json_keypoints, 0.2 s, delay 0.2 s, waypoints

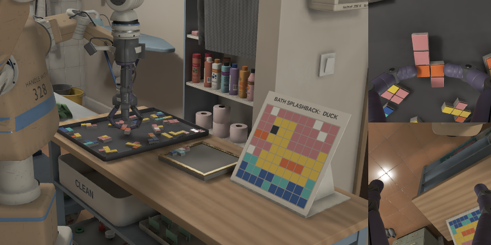R 335 -268 358, 0 0 -100, 0 100 0, 126, tips 0 -74 146, 0 74 147. L 278 512 29, 0 0 -100, 99 -13 0, 33, tips 0 26 130, 0 -24 131. Base. Camera 405 -1385 688, 5 95 -32, 100 -4 1
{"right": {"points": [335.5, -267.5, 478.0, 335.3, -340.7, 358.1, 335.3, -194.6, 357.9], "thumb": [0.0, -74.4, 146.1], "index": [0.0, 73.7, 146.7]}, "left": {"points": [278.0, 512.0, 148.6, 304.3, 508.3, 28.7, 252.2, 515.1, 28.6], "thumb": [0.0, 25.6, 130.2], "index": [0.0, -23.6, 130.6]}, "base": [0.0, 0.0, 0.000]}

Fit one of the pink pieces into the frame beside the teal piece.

{"right": {"points": [335.1, -268.3, 478.0, 335.0, -341.4, 358.0, 335.0, -195.3, 358.0], "index": [0.0, 73.6, 146.8]}, "left": {"points": [307.4, 490.7, 188.6, 325.2, 496.6, 68.6, 289.4, 484.1, 68.6], "thumb": [0.0, 19.6, 127.7], "index": [0.0, -15.7, 128.0]}, "base": [0.1, 0.1, -0.001]}
